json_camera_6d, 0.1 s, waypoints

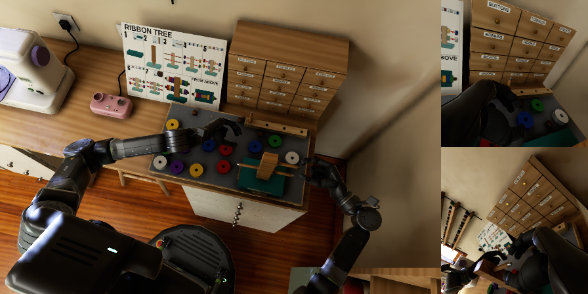R 259 70 887, -97 -22 11, 25 -86 44, 28, tips 15 25 125, 24 69 126, 7 69 126, -10 40 66, -21 39 59. L 52 -30 1004, 77 44 46, -26 88 -39, 28, tips 14 -25 124, 24 -69 125, 6 -69 125, -10 -40 66, -21 -39 59. Base. Camera 1059, 0 -39 -92
{"right": {"position": [0.259, 0.070, 0.887], "rotation": [0.002, -0.453, -0.892, 0.247, -0.864, 0.439], "gripper": 0.028, "thumb": [0.015, 0.025, 0.125], "index": [0.024, 0.069, 0.126], "middle": [0.007, 0.069, 0.126], "ring": [-0.010, 0.040, 0.066], "little": [-0.021, 0.039, 0.059]}, "left": {"position": [0.052, -0.030, 1.004], "rotation": [0.577, -0.185, -0.796, -0.261, 0.881, -0.394], "gripper": 0.028, "thumb": [0.014, -0.025, 0.124], "index": [0.024, -0.069, 0.125], "middle": [0.006, -0.069, 0.125], "ring": [-0.010, -0.040, 0.066], "little": [-0.021, -0.039, 0.059]}, "base": [0.000, 0.000, 0.000]}

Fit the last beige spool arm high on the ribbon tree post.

{"right": {"position": [0.259, 0.071, 0.887], "rotation": [0.003, -0.452, -0.892, 0.255, -0.862, 0.438], "gripper": 0.028, "thumb": [0.015, 0.026, 0.125], "index": [0.024, 0.068, 0.126], "middle": [0.007, 0.069, 0.126], "ring": [-0.010, 0.040, 0.066], "little": [-0.021, 0.039, 0.059]}, "left": {"position": [0.060, -0.046, 1.008], "rotation": [0.664, -0.128, -0.736, -0.265, 0.881, -0.392], "gripper": 0.029, "thumb": [0.014, -0.025, 0.124], "index": [0.024, -0.069, 0.125], "middle": [0.006, -0.069, 0.125], "ring": [-0.010, -0.041, 0.066], "little": [-0.022, -0.039, 0.058]}, "base": [0.000, 0.000, -0.001]}
